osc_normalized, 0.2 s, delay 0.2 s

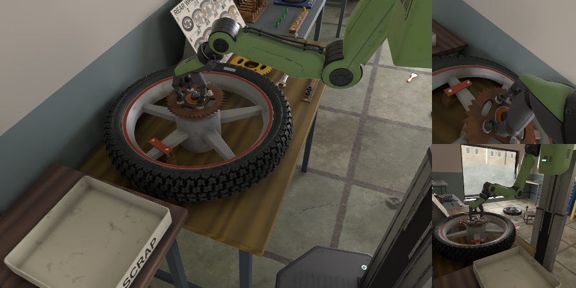R 552 -220 177, 1 1 -100, 98 -20 1, 32, tips 14 14 124, 15 80 125, 7 43 74, -10 40 66. Base. Camera 272 550 777, 19 -69 -70, -97 -22 -6

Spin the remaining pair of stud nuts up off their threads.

[0.011, 0.029, 0.003, 0.012, -0.007, 0.003, 0.34, 0.000, 0.000, 0.000, 0.000, 0.000, 0.000, 0.000, 0.000, 0.000, 0.000, 0.000, 0.000, 0.000, 0.000, 0.000]
